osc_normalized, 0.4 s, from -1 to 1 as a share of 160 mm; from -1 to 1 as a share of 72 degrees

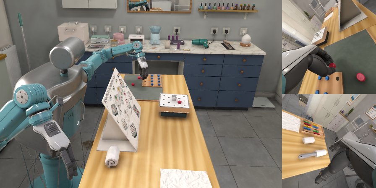R 465 -553 1072, 0 0 -100, 87 -50 0, 96, tips 15 -12 123, 21 106 124, 4 106 125. L 429 538 921, 1 0 -100, -69 72 0, 16, tips 15 -32 124, 23 -63 126, 6 -62 126. Base. Camera 836 -1047 1588, -23 87 -44, 97 26 1

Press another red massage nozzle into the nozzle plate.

[0.000, 0.000, 0.000, 0.000, 0.000, 0.000, -1.00, 0.000, 0.000, 0.000, 0.000, 0.000, 0.000, 0.000, 0.000, 0.000, 0.417, -0.334, 0.149, -0.005, 0.004, 0.165, 0.98, 0.000, -0.008, -0.007, 0.003, 0.008, -0.004, 0.000, 0.000, 0.000, 0.000, 0.000, 0.000]
